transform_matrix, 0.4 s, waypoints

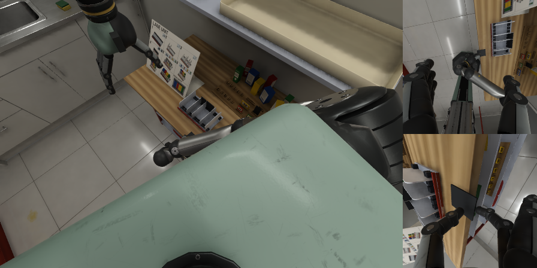R 410 -111 16, 32 -58 -75, -36 65 -67, 21, tips 0 -20 145, 23 99 132, 0 18 146, -23 103 129. L 484 -38 503, 0 0 -100, 0 -100 0, 126, tips 0 76 145, 23 -74 147, 0 -74 147, -23 -74 147. Base. Head -31 66. Camera 106 -31 820, 35 -21 -91, -52 -86 0
right matrix: -0.876 -0.358 0.322 0.410 -0.482 0.655 -0.582 -0.111 -0.003 -0.665 -0.746 0.016; gripper: 0.021; thumb: 0.000 -0.020 0.145; index: 0.023 0.099 0.132; middle: 0.000 0.018 0.146; ring: -0.023 0.103 0.129
left matrix: 1.000 0.000 -0.002 0.484 0.000 -1.000 0.001 -0.038 -0.002 -0.001 -1.000 0.503; gripper: 0.126; thumb: 0.000 0.076 0.145; index: 0.023 -0.074 0.147; middle: 0.000 -0.074 0.147; ring: -0.023 -0.074 0.147
base: 0.000 0.000 0.000
head: -0.543 1.151

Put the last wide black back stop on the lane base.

right matrix: -0.876 -0.359 0.323 0.413 -0.483 0.656 -0.580 -0.117 -0.004 -0.664 -0.747 0.008; index: 0.023 0.102 0.131; middle: 0.000 0.019 0.147
left matrix: 1.000 0.000 -0.002 0.484 0.000 -1.000 0.002 -0.038 -0.002 -0.002 -1.000 0.503
